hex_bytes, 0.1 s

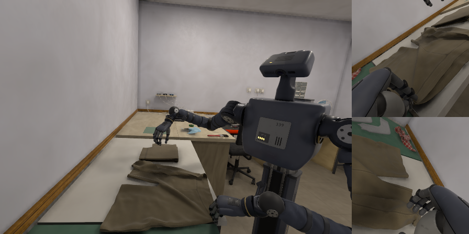R -60 370 984, -5 100 -7, -59 -8 -80, 47, tips 15 16 124, 21 77 125, 4 78 125, -13 78 122, -28 80 109. L 200 507 565, -21 93 30, 89 31 -33, 0, tips 10 -51 120, 21 -56 126, 4 -59 128, -13 -47 122, -28 -49 109. Base. Camera 532, 1 20 98, 100 -6 0

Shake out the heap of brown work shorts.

80D8128058047FE7EB838800800800800800800800800800800800800800800800800800800800800800FFF8008008008008008008008008008008008008008008008008007F1
